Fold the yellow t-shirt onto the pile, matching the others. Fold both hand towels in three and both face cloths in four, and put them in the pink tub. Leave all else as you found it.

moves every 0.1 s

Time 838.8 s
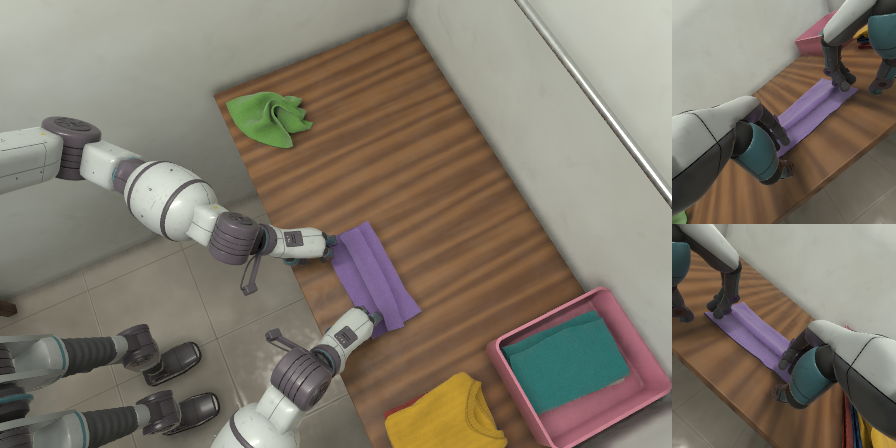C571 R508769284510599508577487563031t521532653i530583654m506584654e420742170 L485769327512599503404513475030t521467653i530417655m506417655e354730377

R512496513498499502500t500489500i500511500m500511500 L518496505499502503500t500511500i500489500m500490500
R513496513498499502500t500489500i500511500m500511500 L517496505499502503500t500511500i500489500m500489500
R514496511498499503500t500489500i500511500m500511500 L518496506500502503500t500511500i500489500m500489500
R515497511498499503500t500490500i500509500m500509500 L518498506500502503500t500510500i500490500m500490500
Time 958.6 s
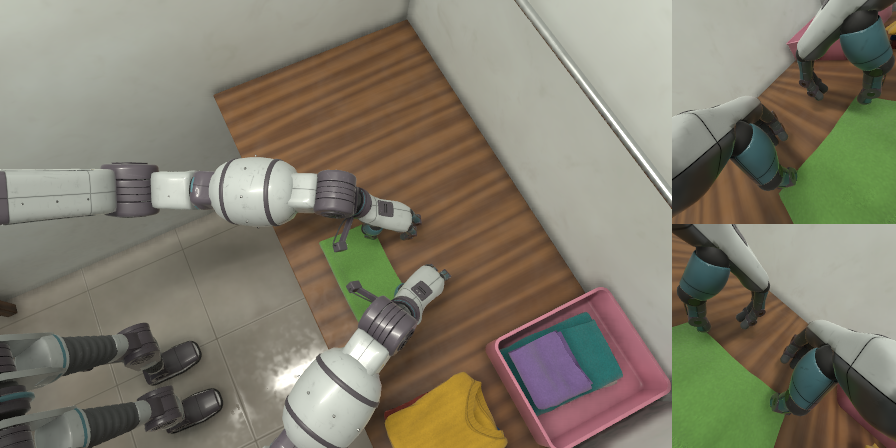C571 R543768304508599507577490563060t521518653i530598655m506598655e450733196 L529769342505600501400506495051t522478653i530407654m506407654e388733353

R487483486504501495500 L497486494500510500500i500502500m500501500
R486488485504501495500 L498490494499510500500t501488498i500507499m500503499
R484493485504501495500 L498495494499511501500t500499500i500501500m500501500
R482497483504501495500 L498498492500511501500t500495500i500505500m500503500
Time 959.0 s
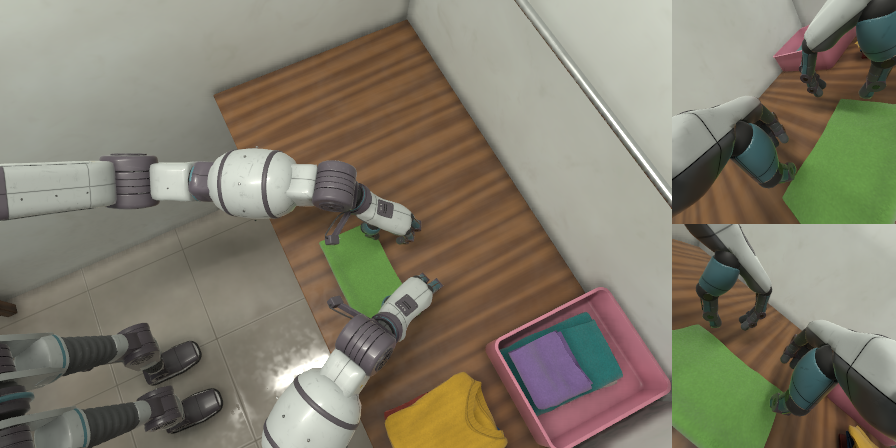C571 R537763298516598512577480561060t521518653i530598655m506598655e443736186 L528766339505600500401505510041t522471652i530411654m506409654e388730358

R480499482504502495500 L498498489500511501500t499505501i500497501m500500501
R478499480504502495500 L499497487499512501500
R476499480504501495500 L500497487499512500500i500497500
R475500479504501495500 L499499486500512500500t500502500
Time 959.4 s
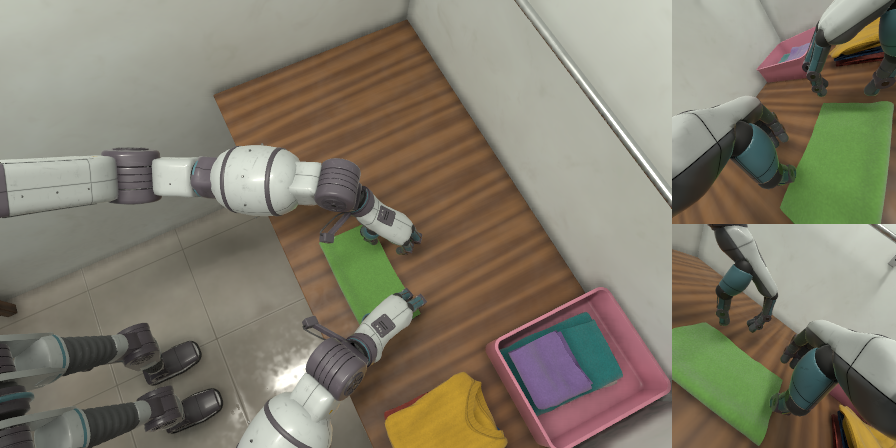C571 R528762290524596518576470557060t521518653i530598655m506598655e431739176 L528765334505600499404505527045t521474653i530409655m506409655e390728360

R474501479504502495500 L499500484500513501500
R474501479504502494500 L500499483500513501500
R473501481504501494500 L500498482500513501500
R474502482504501495500 L499500481499513501500
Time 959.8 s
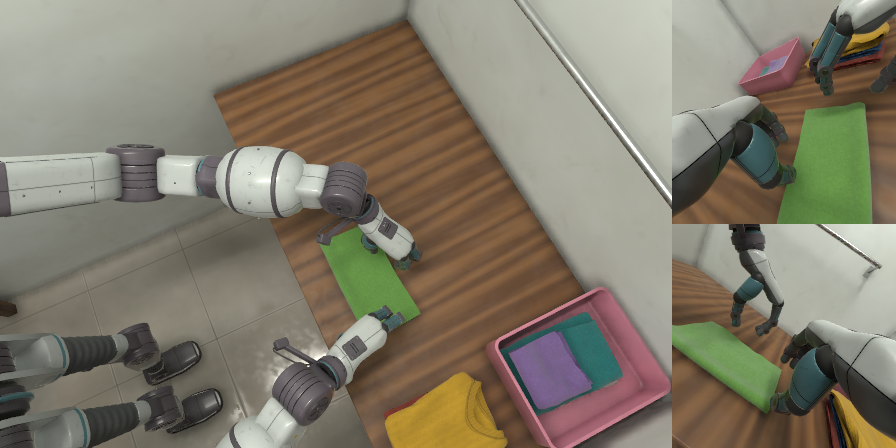C571 R519762283531592522575462554060t521518653i530598655m506598655e415742165 L528765328504600499410504543045t521475653i530409655m506409655e393726360

R476502483503501495500e466500480 L500500481499513501500
R477503484503501495500 L500500481500513501500
R477504484503500496500 L500501479500513501500
R478507485503500496500 L499503477500513501500
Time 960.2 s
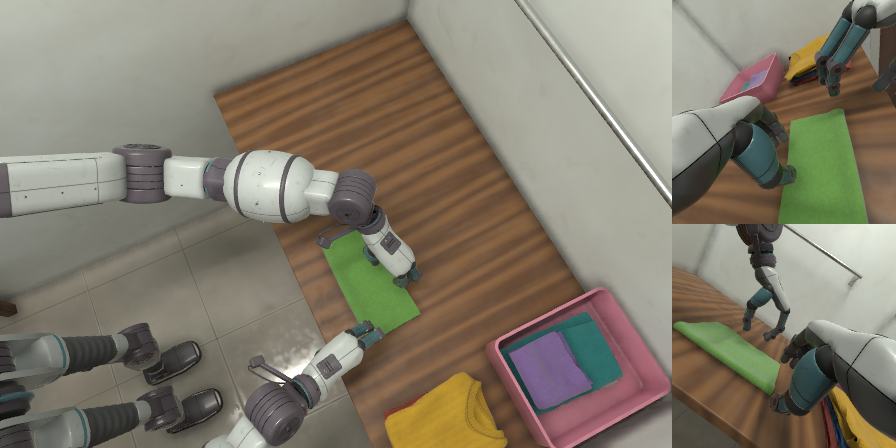C571 R508763275538589527572453551060t521518653i530598655m506598655e401742157 L527765318502600499421503561045t521475653i530409655m506409655e398723359

R479507487503500496500 L499503477500513501500
R480507487503500496500 L499502476501512501500
R481506488503500496500 L500503476501512501500
R488504493 L500505476500512501500
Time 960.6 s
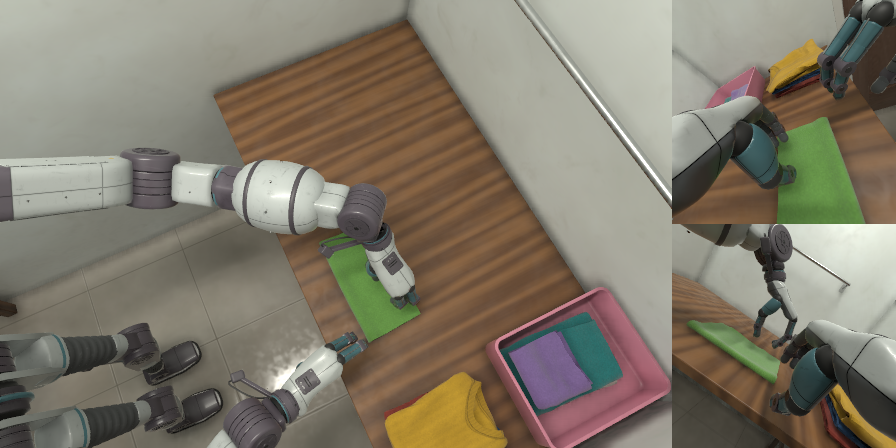C571 R500766270543585531569447549060t521518653i530598655m506598655e386741153 L527766308501600500433501575045t521475653i530409655m506409655e403722355

L500507477500511501500
L500507480500511500500
R501502500 L500507482500511500500
L500508483500510501500
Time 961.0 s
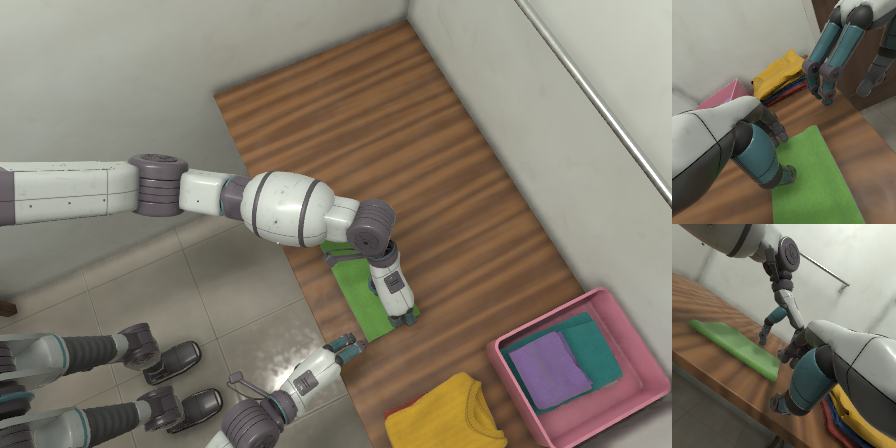C571 R500766270543585531569447549060t521517653i530598655m506598655e384741153 L527769300501600500445501583045t521475653i530409655m506409655e407721351

L500509485500510501500
L500516488499509500500
L501520491498507499500
L501515495
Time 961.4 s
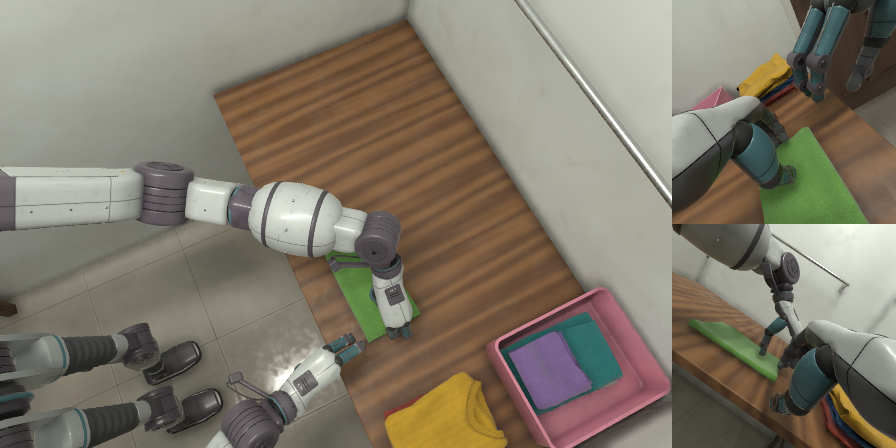C571 R500766270543585531569447549060t521517653i530598655m506598655e384741153 L527776294501600498456502590046t521475653i530409655m506409655e410720346

hold
L500500500
R499500500
hold
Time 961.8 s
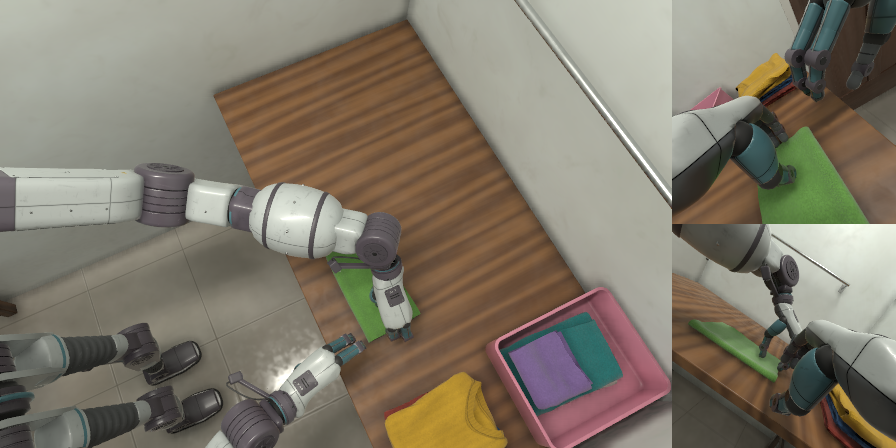C571 R500766270543585531569447549060t521517653i530598655m506598655e384741153 L527776294501600498456502590046t521475653i530409655m506409655e411720345

hold
L498502502
L497504504
L498505503
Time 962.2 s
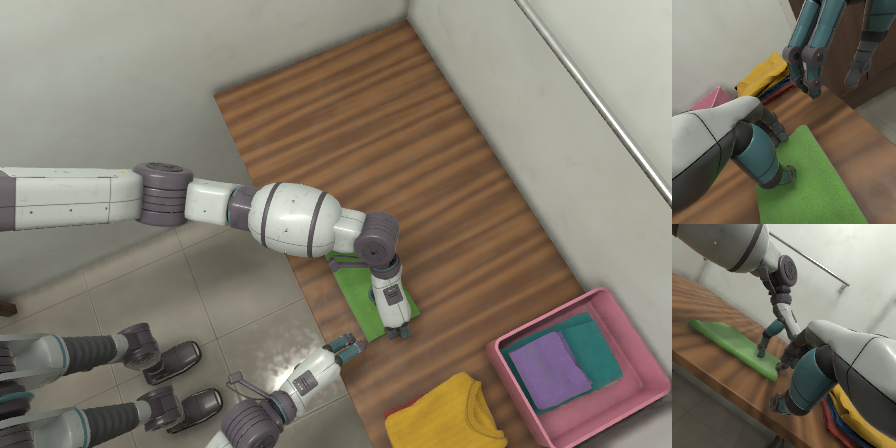C571 R500766270543585531569447549060t521517653i530598655m506598655e384741153 L527777295501600498456502590045t521475653i530409655m506409655e410721346

L499504501
L500504500
L500504500
hold
Lm500499500
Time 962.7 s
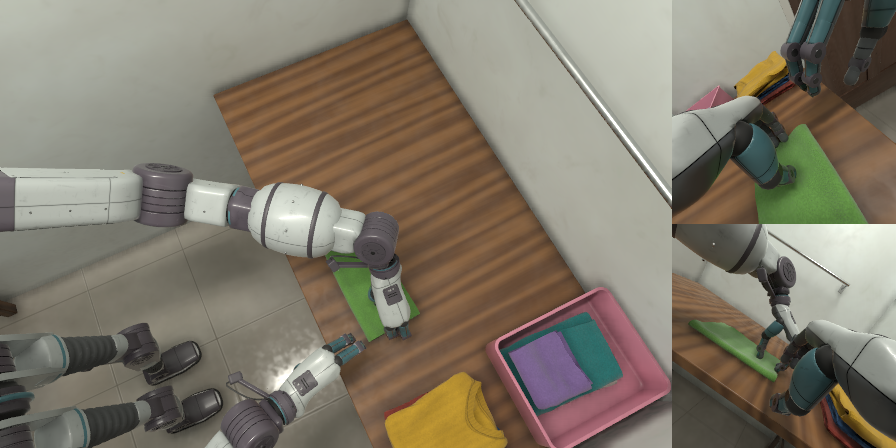C571 R499766270543585531569447549060t521517653i530598655m506598655e384741153 L527778295501600498456502590045t521475653i530409654m506409655e410721346

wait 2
L499502501t500497500i500503500m500504500
L499502502t500496500i500505500m500505500
L499502503t500496500
L499502503t500496500i500505500m500505500
